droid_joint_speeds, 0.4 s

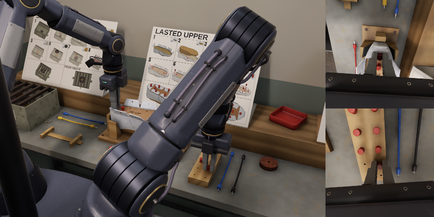R joints 15 38 9 108 -42 39 25, 440 -258 42, 0 0 -100, 1 -100 0, 11. L joints -15 44 -3 85 -21 58 -65, 528 122 134, 0 0 -100, 100 1 0, 11. Torso joints 524. Base. Camera -352 -447 689, 80 35 -49, 40 -91 1

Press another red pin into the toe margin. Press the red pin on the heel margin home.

[-0.07, -0.27, 0.25, -0.13, 0.22, 0.47, -0.05, 1.00, 0.00, 0.00, 0.00, 0.00, 0.00, 0.00, 0.00, 1.00, -0.001, 0.000, 0.000, 0.000]
